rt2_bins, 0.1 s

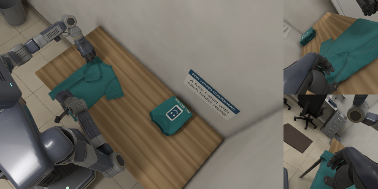R 238 71 863, 1 14 -99, 0 99 14, 23, tips 15 28 124, 21 66 125, 4 66 125, -13 66 121, -27 68 109. L 502 199 867, 0 -6 -100, 8 100 -6, 26, tips 15 -26 124, 21 -67 125, 4 -67 125, -13 -68 121, -28 -70 110. Base. Camera 100 -472 2163, 34 20 -92, 69 -71 10

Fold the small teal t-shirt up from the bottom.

0 128 128 128 128 128 128 193 128 128 128 128 128 128 128 128 128 128 128 128 128 128 128 128 128 129 130 127 127 185 128 128 128 128 128 128 128 128 128 128 128 128 128 128 128 128 128 128
